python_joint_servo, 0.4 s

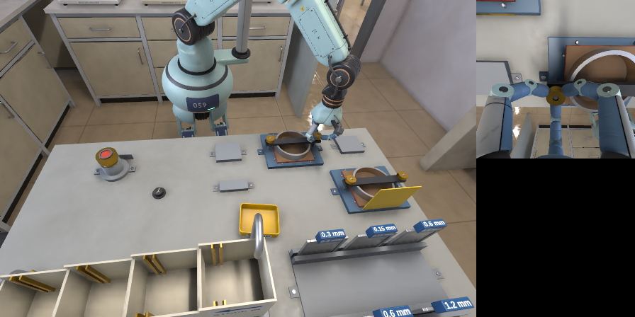R joints -38 40 86 -7 48 169, 430 352 882, -1 0 -100, -60 -80 0, 22, tips 0 -19 132, 17 9 132, -16 10 132. Torso joints 263. Base. Camera 929 -84 1457, -62 18 -76, 24 97 4
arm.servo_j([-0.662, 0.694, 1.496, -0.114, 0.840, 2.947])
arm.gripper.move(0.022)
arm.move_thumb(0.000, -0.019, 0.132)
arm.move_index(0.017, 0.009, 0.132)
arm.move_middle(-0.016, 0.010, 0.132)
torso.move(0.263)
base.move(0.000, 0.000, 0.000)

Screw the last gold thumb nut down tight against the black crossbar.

arm.servo_j([-0.664, 0.694, 1.495, -0.121, 0.842, 2.672])
arm.gripper.move(0.031)
arm.move_thumb(0.000, -0.024, 0.132)
arm.move_index(0.020, 0.011, 0.133)
arm.move_middle(-0.020, 0.011, 0.132)
